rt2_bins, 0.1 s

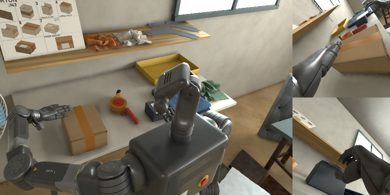R 426 -377 877, 98 -16 -11, 11 -1 99, 29, tips 15 25 124, 21 68 125, 4 69 125, -12 70 121, -27 71 109. L 601 196 924, 10 -29 -95, -30 90 -31, 30, tips 56 -104 74, 27 -143 97, 4 -153 102, -17 -142 101, -40 -123 85. Base. Camera -330 449 1805, 60 -53 -60, -60 -79 10

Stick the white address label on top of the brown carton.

0 129 128 128 128 128 128 178 128 128 128 128 128 128 128 128 128 128 128 128 128 128 128 128 128 128 128 128 128 176 128 128 128 128 128 128 128 128 128 128 128 128 128 128 128 128 128 128
